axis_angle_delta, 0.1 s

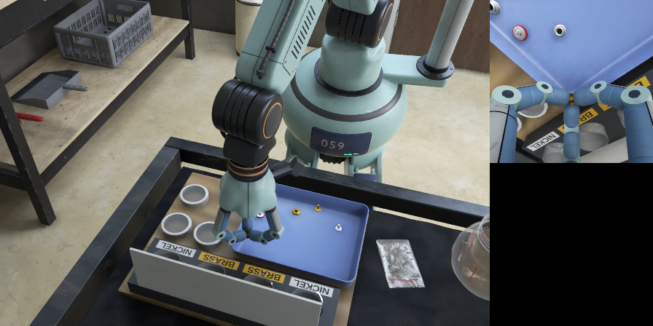R 473 -163 53, 0 0 -100, 98 18 0, 7, tips 0 -11 132, 10 6 132, -10 6 132. Base. Camera 982 -84 668, -74 -12 -66, -16 99 0

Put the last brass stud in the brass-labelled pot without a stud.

position: 3.7 -2.3 0.5; rotation: 0.00 0.00 -1.00 11.1; gripper: 0.0; thumb: 0.0 0.3 -0.2; index: -0.5 -0.3 -0.3; middle: 0.4 -0.3 -0.3
base: 0.0 0.0 0.0
